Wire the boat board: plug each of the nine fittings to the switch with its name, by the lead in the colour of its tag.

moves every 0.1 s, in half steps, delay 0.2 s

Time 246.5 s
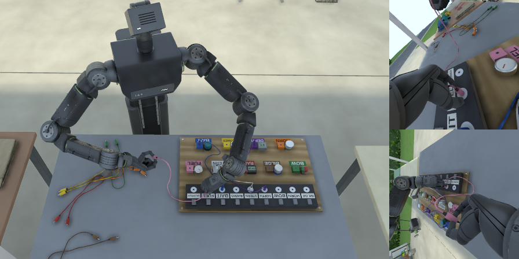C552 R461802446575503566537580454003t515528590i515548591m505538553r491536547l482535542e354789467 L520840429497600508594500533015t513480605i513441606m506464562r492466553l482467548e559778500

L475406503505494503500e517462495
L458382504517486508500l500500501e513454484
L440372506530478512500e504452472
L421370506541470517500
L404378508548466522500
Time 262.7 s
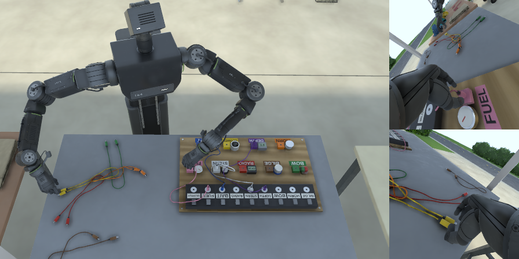C552 R350847431528595515546500411012t514522590i514557591m505537562r492534556l482532550e333777511 L499838459500600503593499537015t513480605i513441605m506463562r492466556l482466549e569777518

L539370492514474532500e531442537
L542402493512476531500
L534440493507482526500
L524468495503490517500
L513486499
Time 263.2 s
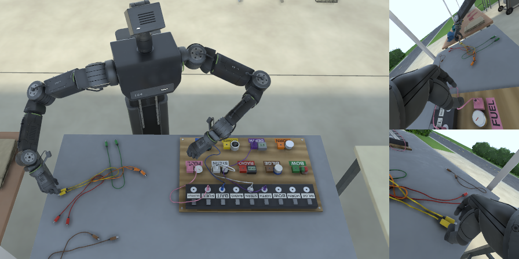C552 R350847431528595515546500411012t514522590i514557591m505537562r492534556l482532550e333777511 L503814458487599508588508548015t513480605i513441605m506463562r492466556l482467550e574766523

L506494499499498504500
hold
hold
hold
R499502487500498500500t500501500i500499500
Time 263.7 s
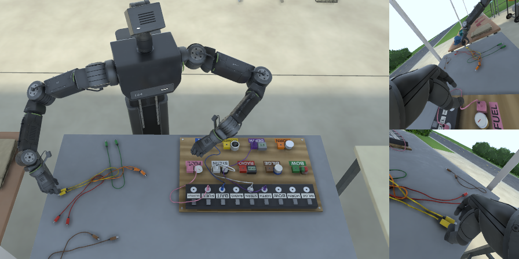C552 R350847431528595515546500411012t514522590i514557591m505537562r492534556l482532550e333777511 L506808457477597509584515553015t513480605i513441605m506463562r492466556l483467550e575765526

R496508472500496500500t500504499i500496499m500500499r500500498l500501499
R492518461t500501500i500499500m500501500r500500499l500501500
R492528460500496500500t500503499i500497499m500500499r500500499l500500499
R493534466t500499501i500501501m500500501r500500501l500500501
R497536477
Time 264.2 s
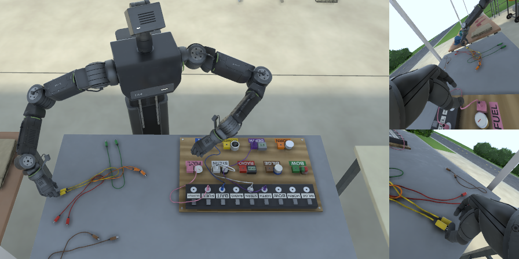C552 R349849427528595515548500412009t514524590i515555591m505537562r492534555l482533549e333778507 L506809457477597508583515553015t513480605i513441605m506463562r492466556l483467550e575765526

R499532487
R499524496 L501500504
R500516500
R500512502
hold
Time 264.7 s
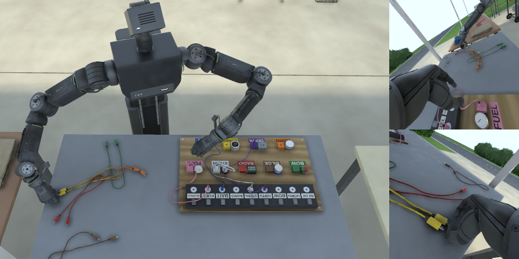C552 R349855423528595516549500413010t514523591i515556592m505537562r492534556l482533550e336783500 L506809457477597508583515553015t513480605i513441605m506463562r492466556l483467550e575765526

hold
hold
hold
R505498505
R506498509
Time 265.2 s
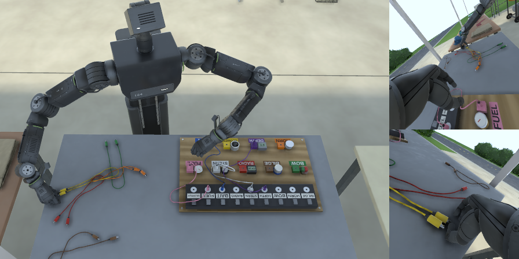C552 R348857423528595516549500413010t514523591i515556592m505537563r492534556l482533550e337784500 L506809457477597508583515553015t513480605i513441605m506463562r492466556l483467550e575765527

R502498519e493490515
R497498526
R492498527
R495500522
R504500511
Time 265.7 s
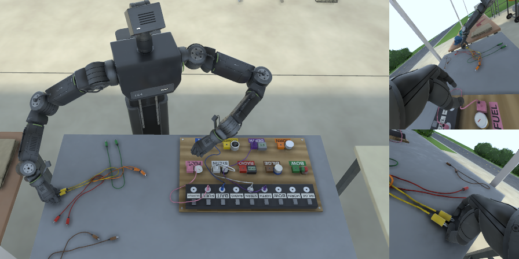C552 R349857425528595515548500413010t514523591i515556592m505537563r492534556l482533550e336783502 L506809457477597508583515553015t513480605i513441605m506463562r492466556l483467550e575765527

R512500501
R517498497
R519498498
R516498501
R514498503
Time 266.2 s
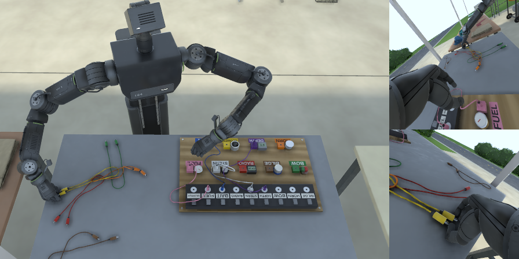C552 R350857426528595516548500412010t514523591i515556592m505537563r492534556l482533550e336782503 L506809457477597508583515553015t513480605i513441605m506463562r492466556l483467550e575765526

R509498504
hold
R504502503
R502504502
hold
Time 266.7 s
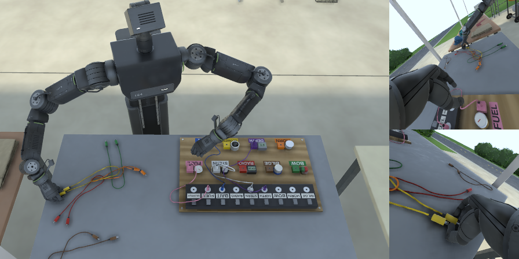C552 R352857427528595516548500413010t514523591i515556592m505537563r492534556l482533550e336782504 L506809457477597508583515553015t513480605i513441605m506463562r492466556l483467550e575765527

hold
hold
hold
hold
Rt500505500i500495500
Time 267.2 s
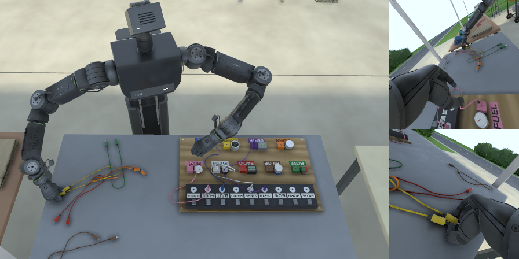C552 R352857427528595515548500413010t514523590i515556592m505537563r492534556l482533550e336783504 L506809457477597508583515553015t513480605i513441605m506463562r492466556l483467550e575765526

hold
hold
Ri501495500
hold
Rt500497500i500499500
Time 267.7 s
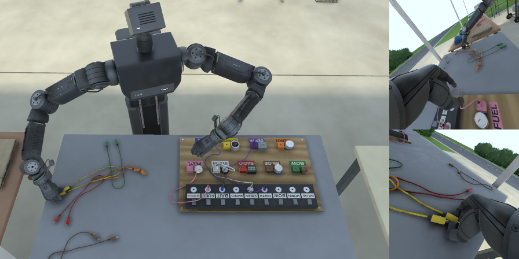C552 R352857427528595515548500413004t515527590i515551591m505537563r492534556l482533550e336783504 L506809457477597508583515553015t513480605i513441605m506463562r492466556l483467550e575765526

Rt500500499i500498499m500500499r500500499l500500499
Rt500503498i500496497m500500497r500500497l500500498
R504496503t501505498l501500498
R509484504t501506498i501495498m500500497l501500498
R521462506t500504499i500497499m500500497r500500498l501500498
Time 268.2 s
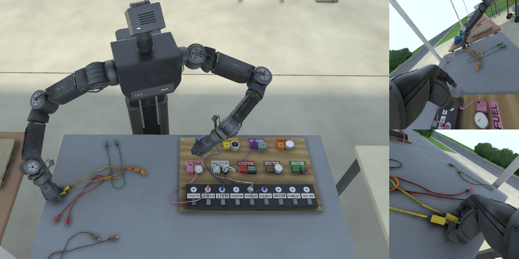C552 R352857427528595515548500413003t515527589i515549591m505537561r492534554l482533549e336783504 L506809457477597508583515553015t513480605i513441605m506463562r492466556l483467550e575765526

R537436510t500502500i500498500r500500498l500500498
R554406513496496499500m500500497r500500498l500500498
R570378515489490494500r500500498
R580358517482484488500t501504499i501496499m500500498l500501498e494480556
R584346518477480485500t501504498i501496498m500501498r500501498e512512562
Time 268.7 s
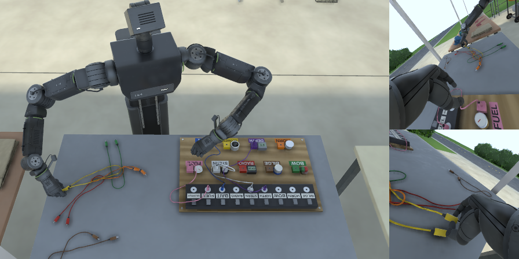C552 R358847428528595515549499413003t515527590i515549591m505537557r492534551l482533546e333777507 L506809457477597509583515553015t513480605i513441605m506463562r492466556l483467550e575765526

R582342517471478482500t501505498i501495498e519526557
R578338516467480481500t501506498i501495497m500501498r500501498l500501499
R574338516464482478500l500501499
R572336515462484476500t501507497i501493497
R569334514459486471500m500500499r500501499l500500499e519526518
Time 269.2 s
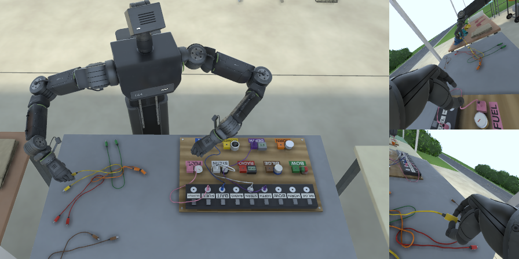C552 R374817430536593502558479422003t515528590i516548591m505538554r492535548l482534544e333777518 L506809457477597509583515553015t513480605i513441605m506463562r492466556l483467550e575765526

R565334514458488467500e520530510
R561332511456490464500e520534500
R557332512457492460500e520536490
R551330511460496459500e517536479
R547328510462498457500e513532468
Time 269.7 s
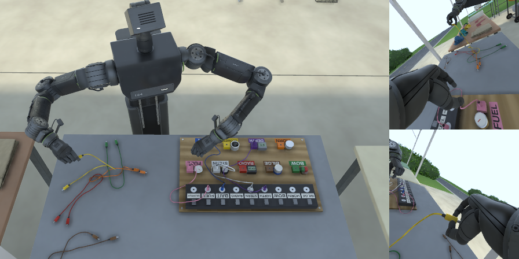C552 R388784431554582482557448436002t515528590i515548592m505538553r492536547l482535543e337781522 L506809457477597508583515553015t513480605i513441605m506463562r492466556l483467550e575765526

R543328509464498456500e507526457
R537332508466498456500e503516447
R533338509468498457500e497506444
R527348508472500459500e492496443
R521362506477500463500e487488444
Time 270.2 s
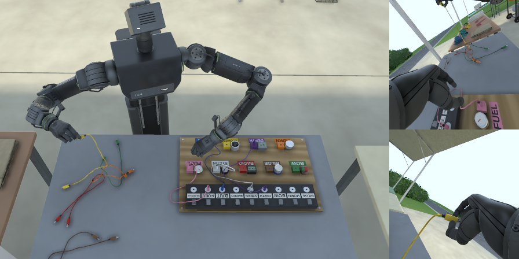C552 R397751432574558465540421453002t515528590i515548592m505538553r492536547l482535543e338786516 L506809457477597508583515553015t513480605i513441605m506463562r492466556l483467550e575765526

R517376506482500468500e484480448
R513386505483500472500e484472452
R511392504485498474500e481464453
R507396504486498477500
R507396504488500477500
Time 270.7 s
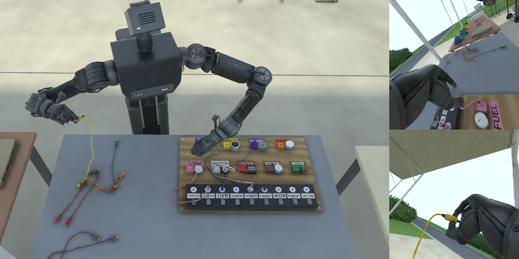C552 R402725433584536459521409464002t515528590i515548592m505538553r492536547l482535543e336783506 L506809457477597508583515553015t513480605i513441605m506463562r492466556l483467550e575765526

R505396503490500480500
R505396503492500482500
R503400505493500484500
R503404505494500489500
R503416505496500491500
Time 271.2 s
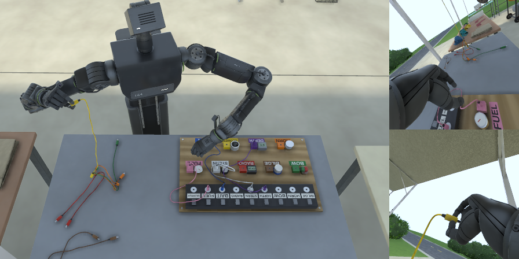C552 R403704432588522458509405470002t515528590i515548592m505538553r492536547l482535543e332773497 L506809457477597508583515553015t513480605i513441605m506463562r492466556l483467550e575765527

R503432505
R503452505
R501470504498500498500
hold
R499492504
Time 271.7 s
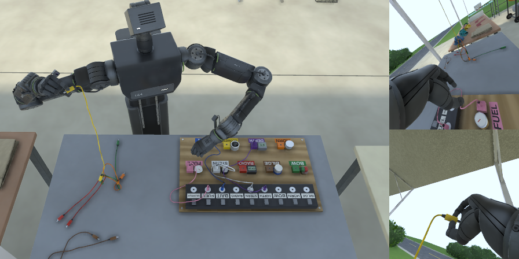C552 R404690433589517458505404472002t515528590i515548592m505538553r492536547l482535543e329762491 L506809457477597508583515553015t513480605i513441605m506463562r492466556l483467550e575765527

hold
hold
hold
hold
hold
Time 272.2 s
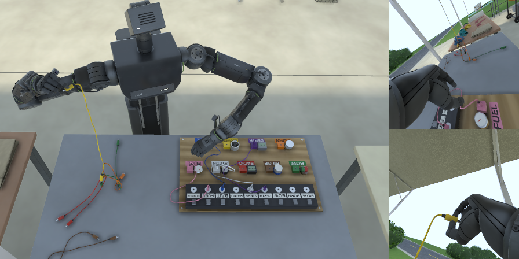C552 R403689433589516457505404473002t515528590i515548592m505538553r492536547l482535543e329761491 L506809457477597508583515553015t513480605i513441605m506463562r492466556l483467550e575765527

hold
hold
hold
hold
hold
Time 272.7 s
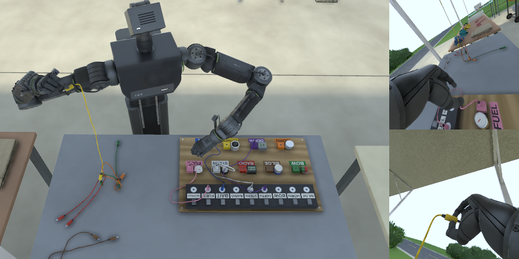C552 R403689433589516457505404473002t515528590i515548592m505538553r492536547l482535543e329761491 L506809457477597508583515553015t513480605i513441605m506463562r492466556l483467550e575765527

hold
hold
hold
hold
Rt501506498i501493496
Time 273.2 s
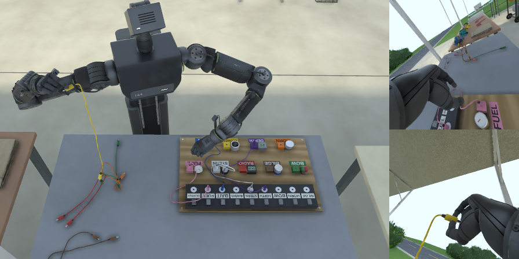C552 R403689433589516457505404473002t515528590i515548592m505538553r492536547l482535543e329761491 L506809457477597508583515553015t513480605i513441605m506463562r492466556l483467550e575765527

hold
hold
hold
hold
hold
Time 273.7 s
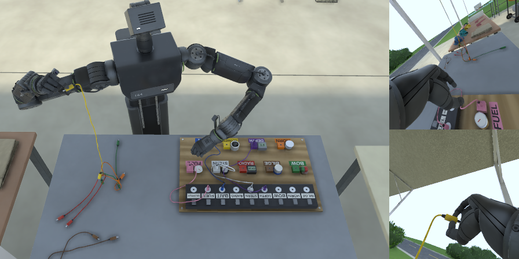C552 R403689433589516457505404473003t515528590i515548592m505538553r492536547l482535543e329761491 L506809457477597508583515553015t513480605i513441605m506463562r492466556l483467550e575765527

hold
hold
hold
hold
hold
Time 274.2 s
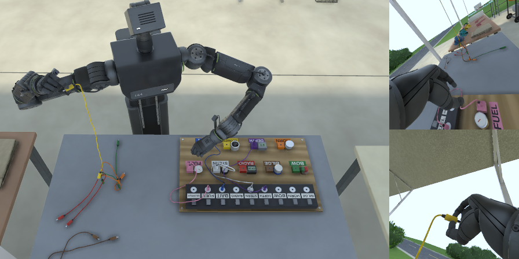C552 R403689433589516457505404473003t515528590i515548592m505538553r492536547l482535543e329761491 L506809457477597508583515553015t513480605i513441605m506463562r492466556l483467550e575765527

hold
hold
hold
hold
hold
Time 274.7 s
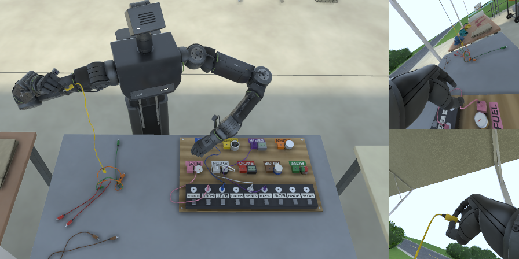C552 R403689433589516457505404473003t515528590i515548592m505538553r492536547l482535543e329761491 L506809457477597508583515553015t513480605i513441605m506463562r492466556l483467550e575765527

hold
hold
hold
hold
hold
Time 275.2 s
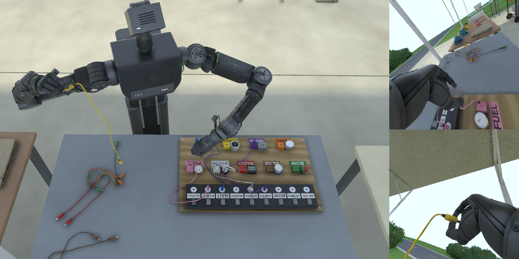C552 R403689433589516457505404473003t515528590i515548592m505538553r492536547l482535543e329761491 L506809457477597508583515553015t513480605i513441605m506463562r492466556l483467550e575765527

hold
hold
hold
hold
hold
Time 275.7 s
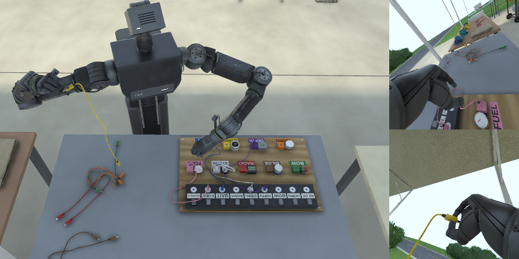C552 R403689433589516457505404473003t515528590i515548592m505538553r492536547l482535543e329761491 L506809457477597508583515553015t513480605i513441605m506463562r492466556l483467550e575765527

hold
hold
hold
hold
hold
